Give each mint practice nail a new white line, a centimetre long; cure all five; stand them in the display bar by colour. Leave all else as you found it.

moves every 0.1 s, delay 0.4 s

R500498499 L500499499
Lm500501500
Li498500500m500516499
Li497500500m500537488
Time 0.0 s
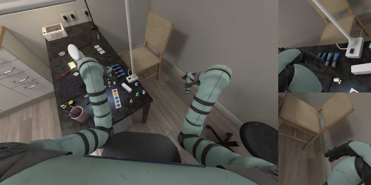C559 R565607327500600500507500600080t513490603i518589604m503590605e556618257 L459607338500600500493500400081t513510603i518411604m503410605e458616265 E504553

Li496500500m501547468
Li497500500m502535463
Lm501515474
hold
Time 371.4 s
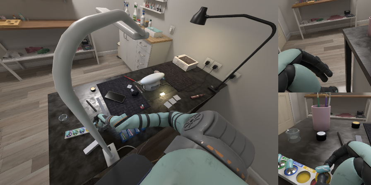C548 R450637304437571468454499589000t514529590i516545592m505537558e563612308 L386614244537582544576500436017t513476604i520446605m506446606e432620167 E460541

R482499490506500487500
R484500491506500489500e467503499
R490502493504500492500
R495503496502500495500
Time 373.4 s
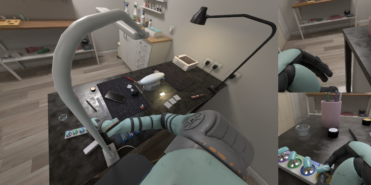C548 R441641300437571468454500589000t514530590i516545592m505536558e553615306 L386614244537582544576500436017t513476604i520446605m506446606e432620167 E460541

Rt500501500
Rt499500500i500499500
Rt500499500i500501500
Rt500498500i500502500
Rt500497500i500503500
Rt500497500i500504500
Rt500492500i499508499m500500502
Rt500494501m500500503
Rt500498500m500500503
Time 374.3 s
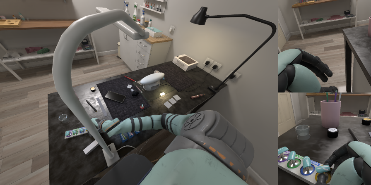C548 R442642300437571468454500589000t514529590i516546592m505536558e553615306 L386614244537582544576500436017t513476604i520446605m506446606e432620167 E460541

Rt500502500m500500502
hold
Rm500500501
R501497500
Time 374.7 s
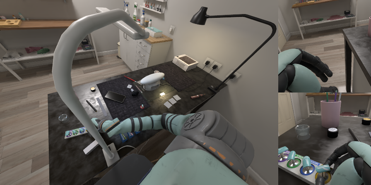C548 R442642300437571468454500589010t514522590i515553592m505536560e553615306 L386614244537582544576500436017t513476604i520446605m506446606e432620167 E460541

hold
R504497501
R511498504
R517496508
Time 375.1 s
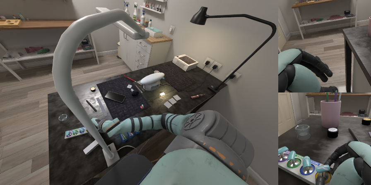C548 R442642300437571468454500589009t514524590i515555591m505536562e553615306 L386614244537582544576500436017t513476604i520446605m506446606e432620167 E460541

R521491510
R521488510
R518488508e516488511
R512491505
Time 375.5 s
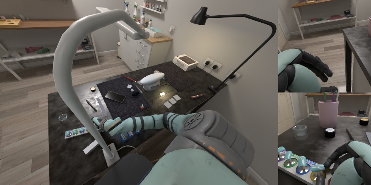C548 R445641301437571468454500589009t514524590i515555591m505536562e556615306 L386614244537582544576500436017t513476604i520446605m506446606e432620167 E460541

hold
R501498500
hold
hold
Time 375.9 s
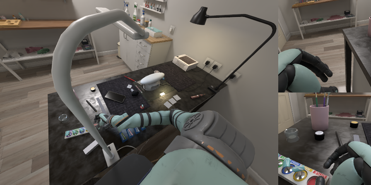C548 R453637305437571468454500589009t514524590i515555591m505536562e564611310 L386614244537582544576500436017t513476604i520446605m506446606e432620167 E460541

Re500507491
Re501519472
Re499526458
Re496525451
Re491523448
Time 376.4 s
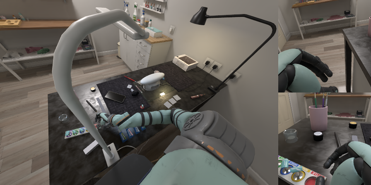C548 R453636306437571468454500589009t514524590i515555591m505536562e565610311 L386614244537582544576500436017t513476604i520446605m506446606e432620167 E460541

R501499500e486520447
Re482516446
Re484509461
hold
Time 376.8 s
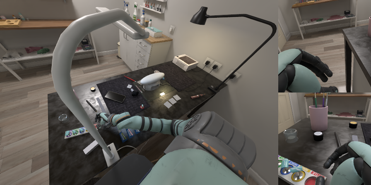C548 R453636306437571467454500589009t514524590i515555591m505536562e565619295 L386614244537582544576500436017t513476604i520446605m506446606e432620167 E460541

hold
R503498501t500499500i500501500
R512494507500499500500
R523490513
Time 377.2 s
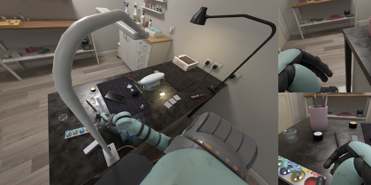C548 R453636306437570467454500589009t514524590i515555591m505536562e559626274 L386614244537582544576500436017t513476604i520446605m506446606e432620167 E460541

R534490519500498500500
R542493524500496500500
R545495526500496500500
R546497527500496500500
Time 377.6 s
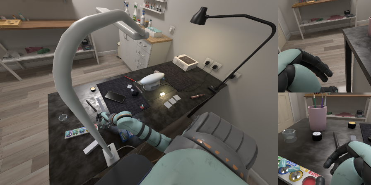C548 R455635307437571467454500589010t514524590i515556591m505536562e561625275 L386615244537582544576500436017t513476604i520446605m506446606e432620167 E460541

R546498527500496500500
R546499527500497500500
R546499526500497500500e539463514
R546499526500496500500e534462512
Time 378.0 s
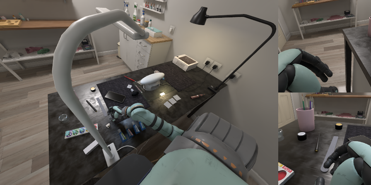C548 R472633317439571464450500587010t514523590i515556591m505536562e577619284 L386614244537582544576500436017t513476604i520446605m506446606e432620167 E460541

R546499526500496500500e529463510
R546499526500497500500e522469506
R546500527500497500500e515480500
R545501526500496500500e508491496
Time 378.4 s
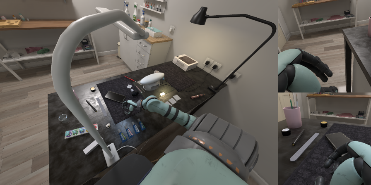C548 R492632329441571461445500584010t514523590i515556591m505536562e597603292 L386614244537582544576500436017t513476604i520446605m506446606e432620167 E460541

R541502523500496501500
R535504520500497501500
R526505514500498500500
R517504509
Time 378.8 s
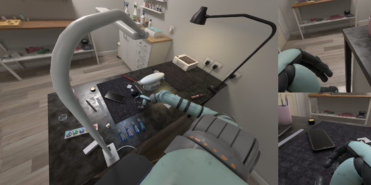C548 R513633341443571458441500581010t514523590i515556591m505536562e607590294 L386614244537582544576500436017t513476604i520446605m506446606e431620167 E460541

R508502504500499499500
hold
R500498499
hold
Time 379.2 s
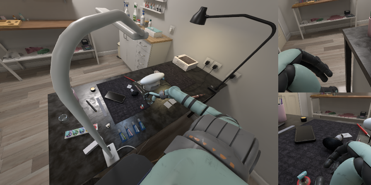C548 R529635350444570456437500578010t514523590i515556591m505536562e607590292 L386614244537582544576500436017t513476604i520446605m506446606e431620167 E460541

hold
hold
hold
R499499498
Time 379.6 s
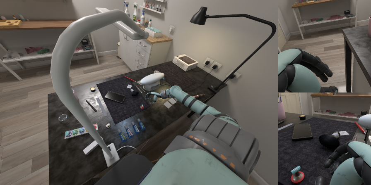C548 R531635352445571455437500577010t514523590i515556591m505536562e607590293 L386614244537582544576500436017t513476604i520446605m506446606e431620167 E460541

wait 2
R500498499
hold
R497501496
R491506491
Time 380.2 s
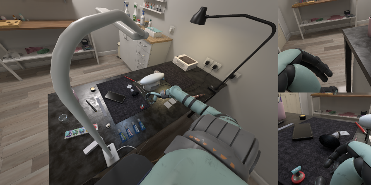C548 R530636351445571455437500577010t514523590i515556591m505536562e607590293 L386614244537582544576500436017t513476604i520446605m506446606e431620167 E460541

R486509488
R485509487
R486507487
R488504489
R491501492
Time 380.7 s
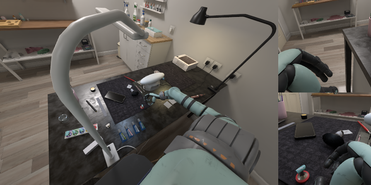C548 R528638349445571455437500577010t514523590i515556591m505536562e607591292 L386614244537582544576500436017t513476604i520446605m506446606e431620167 E460541

R494500494
R496500496
hold
R500498499
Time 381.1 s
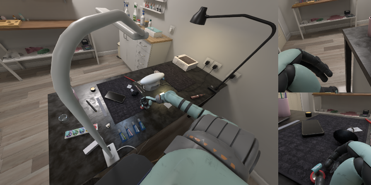C548 R522641344445571455437500577010t514523590i515556591m505536562e606594291 L386614244537582544576500436017t513476604i520446605m506446606e432620167 E460541

hold
hold
Rt500505500i500495500
R501499499
Ri500495500
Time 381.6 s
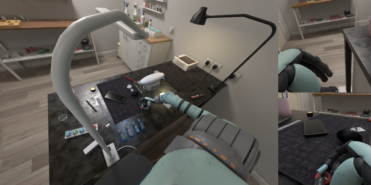C548 R520641343445571455437500577010t514523590i515556591m505536562e605594291 L386614244537582544576500436017t513476604i520446605m506446606e432620167 E460541

Ri500495500
Ri500495500
Rt500501500i500495500
Rt500502500i501495500
Rt500503500i501495499
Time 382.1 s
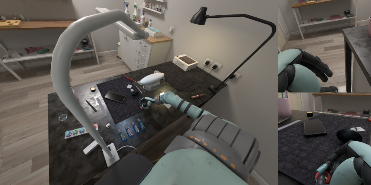C548 R521641343445571455437500577003t514528590i515551592m505536562e605594291 L386614244537582544576500436017t513476604i520446605m506446606e432620167 E460541

Rt500504500i500500499
Rt500500499i500499499
Rt500500499i500497498m500500499
Rm500500498
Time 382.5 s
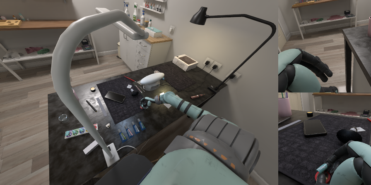C548 R521641343445571455437500577000t515529590i516546592m505536562e605594291 L386615244537582544576500436017t513476604i520446605m506446606e432620167 E460541

Rt500501500m500500497
hold
hold
hold
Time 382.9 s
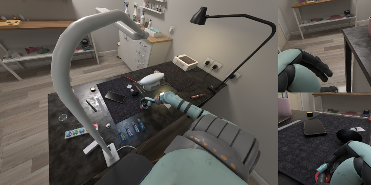C548 R521641343445571455437500577000t515529590i516545592m505536562e605594291 L386615244537582544576500436017t513476604i520446605m506446606e432620167 E460541

R497489497
R491480494
R478480487
R464483480500499501500
